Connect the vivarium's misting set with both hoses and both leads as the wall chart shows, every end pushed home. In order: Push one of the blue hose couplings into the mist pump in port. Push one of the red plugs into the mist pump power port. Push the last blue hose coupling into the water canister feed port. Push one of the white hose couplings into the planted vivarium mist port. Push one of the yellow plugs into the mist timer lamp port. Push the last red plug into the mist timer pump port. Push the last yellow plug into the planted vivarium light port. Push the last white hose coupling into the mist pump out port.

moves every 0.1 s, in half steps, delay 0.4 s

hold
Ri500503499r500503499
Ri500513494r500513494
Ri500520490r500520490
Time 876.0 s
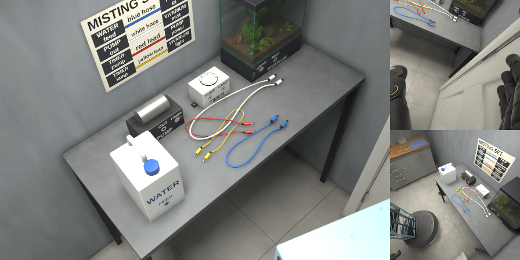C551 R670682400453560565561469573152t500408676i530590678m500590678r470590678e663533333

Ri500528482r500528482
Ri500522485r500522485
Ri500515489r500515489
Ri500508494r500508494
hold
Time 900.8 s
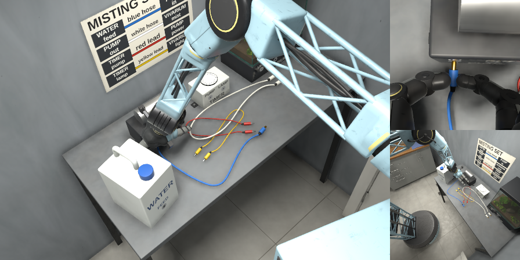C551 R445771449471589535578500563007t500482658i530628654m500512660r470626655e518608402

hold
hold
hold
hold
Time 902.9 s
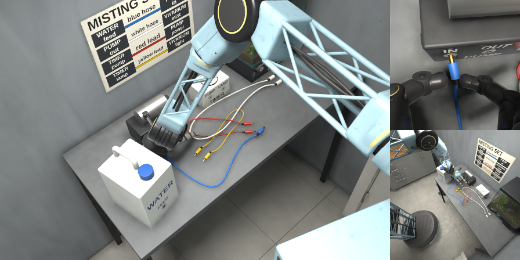C551 R447773447474584548586497551018t500477658i530623659m500518661r470626656e522614405

Ri500504497
Rt500502500i500502498m500497499
Rt500505500m500494500
hold
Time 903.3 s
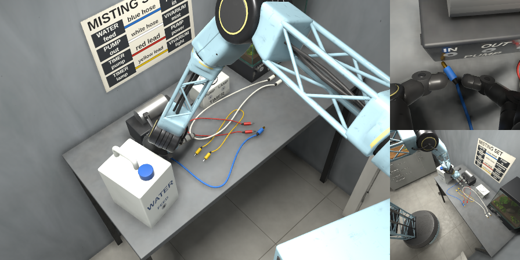C551 R447773447474583549587497550020t500477658i530623659m500520661r470625657e522615406

Rt500504500m500495500
Rt500504500m500494500
Rm500494500
Rt500504500m500494500
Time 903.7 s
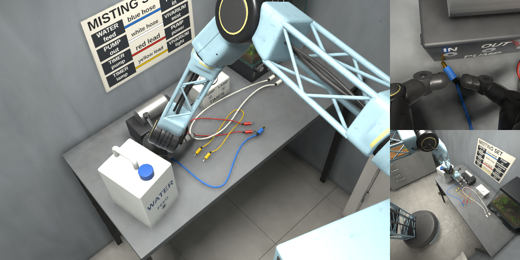C551 R447773447474583549586497550014t500480658i530625657m500517660r470625657e522615406

Rt500504500
Rt500505499m500497499
Rt500505499
Rt500505499
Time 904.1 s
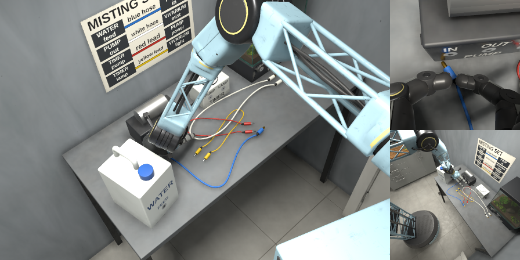C551 R447773447474583549586497550003t500484658i530625657m500510661r470625657e522615406

Rt500501499i500497503m500496498r500498502
Rt500501499i500493506r500495504
Ri500493506r500494505
Rm500496498r500495504
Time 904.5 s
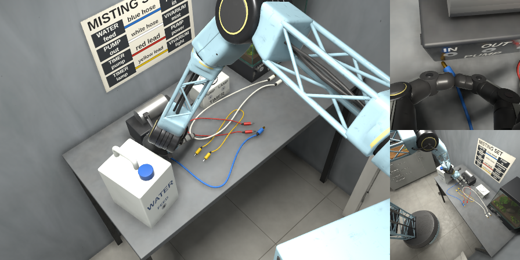C551 R447773447474583549586497550000t500488658i530625657m500508661r470625657e522615406

Ri500495504r500494505
Ri500495504r500494505
Rm500497498r500495504
Rr500498501
Rt500501498r500501499
